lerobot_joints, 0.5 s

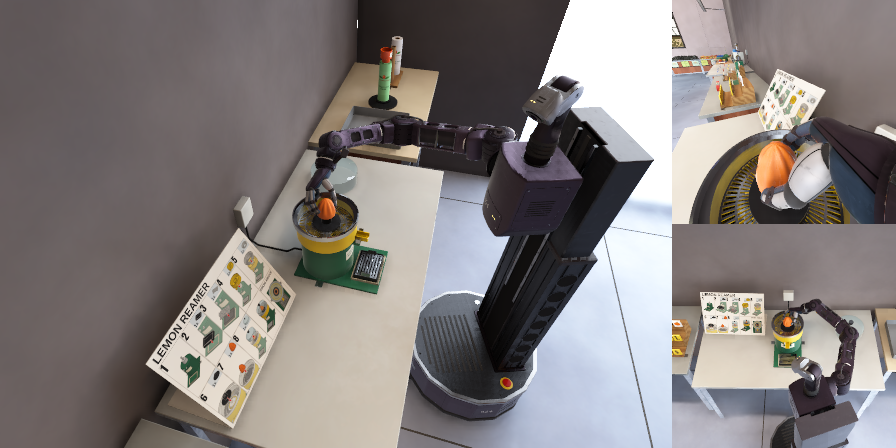R joints 77 39 -68 72 113 -59 8, 592 -79 991, -29 60 -74, 89 46 3, 48, tips 11 8 104, 20 68 106, 6 69 105, -8 36 47, -18 35 43. Torso joints 611. Base. Camera 600 804 1823, -3 -70 -72, -100 6 -2
{"j1.pos": 77.4, "j2.pos": 39.4, "j3.pos": -68.1, "j4.pos": 71.5, "j5.pos": 113.5, "j6.pos": -58.5, "j7.pos": 7.7, "grip.pos": 59, "thumb_x.pos": 11.4, "thumb_y.pos": 8.1, "thumb_z.pos": 104.3, "index_x.pos": 20.0, "index_y.pos": 67.7, "index_z.pos": 105.5, "middle_x.pos": 5.9, "middle_y.pos": 69.0, "middle_z.pos": 105.1, "ring_x.pos": -8.5, "ring_y.pos": 36.4, "ring_z.pos": 47.1, "little_x.pos": -18.3, "little_y.pos": 35.2, "little_z.pos": 42.6, "t1.pos": 610.7, "forward.pos": 0.0, "left.pos": 0.0, "turn_left.pos": 0.0}

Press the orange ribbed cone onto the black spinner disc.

{"j1.pos": 76.8, "j2.pos": 39.3, "j3.pos": -70.6, "j4.pos": 70.8, "j5.pos": 114.3, "j6.pos": -56.3, "j7.pos": 7.2, "grip.pos": 39, "thumb_x.pos": 17.6, "thumb_y.pos": 56.6, "thumb_z.pos": 85.3, "index_x.pos": 17.8, "index_y.pos": 41.7, "index_z.pos": 98.5, "middle_x.pos": 4.3, "middle_y.pos": 42.9, "middle_z.pos": 96.1, "ring_x.pos": -8.7, "ring_y.pos": 36.2, "ring_z.pos": 47.0, "little_x.pos": -18.0, "little_y.pos": 35.3, "little_z.pos": 42.5, "t1.pos": 610.4, "forward.pos": 0.0, "left.pos": 0.0, "turn_left.pos": 0.0}
